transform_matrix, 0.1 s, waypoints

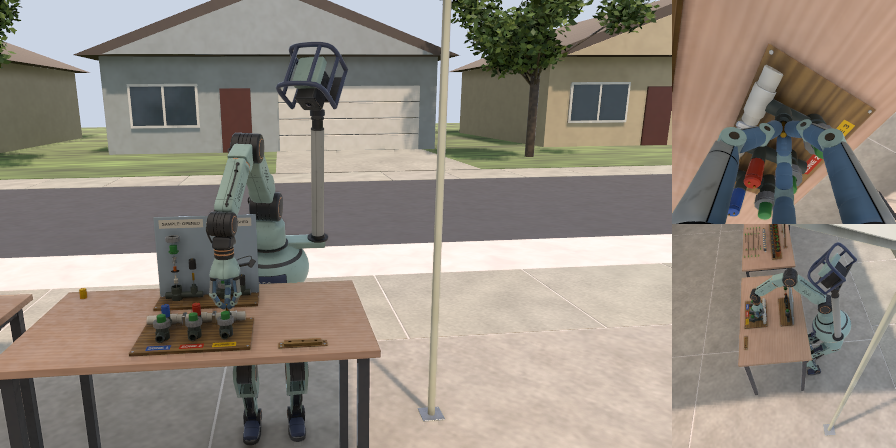R 513 -109 86, 0 0 -100, 100 -1 0, 5, tips 0 -11 146, 8 5 146, -9 5 146. Base. Camera 2027 84 685, -97 9 -23, 10 100 -1
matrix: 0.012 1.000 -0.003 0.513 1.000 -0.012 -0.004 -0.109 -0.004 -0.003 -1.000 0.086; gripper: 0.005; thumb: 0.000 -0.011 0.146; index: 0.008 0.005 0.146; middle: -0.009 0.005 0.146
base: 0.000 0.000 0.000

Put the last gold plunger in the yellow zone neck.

matrix: 0.014 1.000 -0.002 0.513 1.000 -0.014 -0.004 -0.109 -0.004 -0.002 -1.000 0.082; gripper: 0.000; thumb: 0.000 -0.009 0.145; index: 0.004 0.002 0.144; middle: -0.004 0.003 0.144
base: 0.001 0.000 0.001
